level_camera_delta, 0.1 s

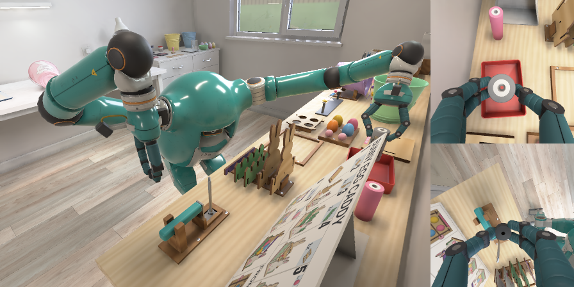R -139 299 406, 1 100 -1, -47 1 88, 18, tips 0 -18 145, 12 17 146, -12 17 147. L 480 337 616, -27 88 -38, -78 3 62, 33, tips 0 25 145, 12 -25 147, -12 -25 147. Base. Camera 1261, -1 50 87, 100 3 0

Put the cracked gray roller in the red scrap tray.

R500500500500500500486t500511496i500490497m500489496 L500505500500500500485t500487496i500510497m500510497 B500500500
